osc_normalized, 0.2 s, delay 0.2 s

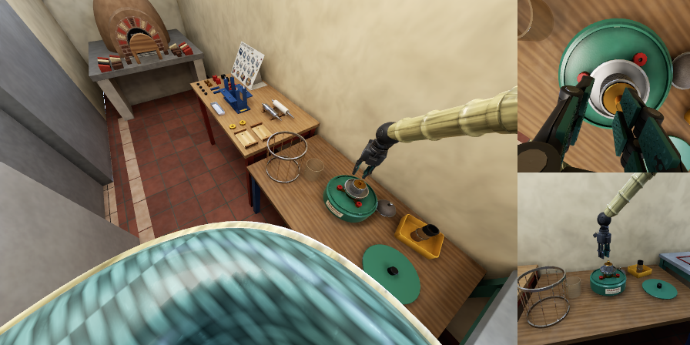R 818 15 960, 0 0 -100, 16 -99 0, 34. Base. Camera 105 47 1621, 46 40 -79, 66 -75 0

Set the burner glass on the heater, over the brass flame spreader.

[0.047, 0.243, -0.153, 0.000, 0.000, 0.000, 0.40, 0.000, 0.000, 0.000]
